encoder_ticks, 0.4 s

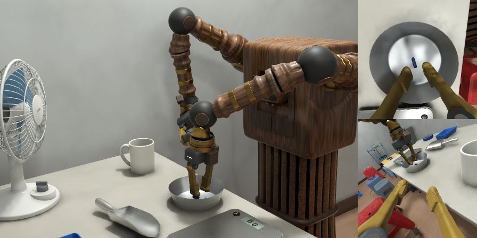R joints 125 2 -4 135 -58 82 30, 407 -95 91, 55 79 -27, 55 -58 -60, 40. L joints 109 22 51 79 119 60 -37, 553 151 39, 2 -9 -100, -98 -17 0, 22. Torso joints 240. Camera 1210 1068 567, -52 -80 -28, -83 56 -4
3474,2066,2001,3586,1391,2983,2393,40,3292,2303,2627,2942,3399,2728,1624,22,240

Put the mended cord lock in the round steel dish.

3471,2066,2001,3584,1392,2984,2391,40,3372,2442,2681,3027,3469,2737,1560,39,241
